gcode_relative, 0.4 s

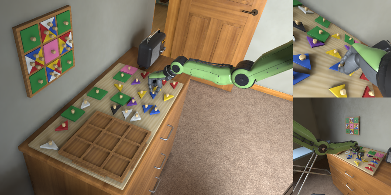R 660 -213 38, -1 0 -100, 99 -13 -1, 3, tips 15 34 125, 16 60 126, 6 44 73, -10 41 65. Base. Camera 250 756 802, 33 -72 -61, -86 -49 11

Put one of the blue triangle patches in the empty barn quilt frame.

G91 G1 X-10.3 Y-16.3 Z40.9 A0.1 B0.5 C-3.0 S0.0
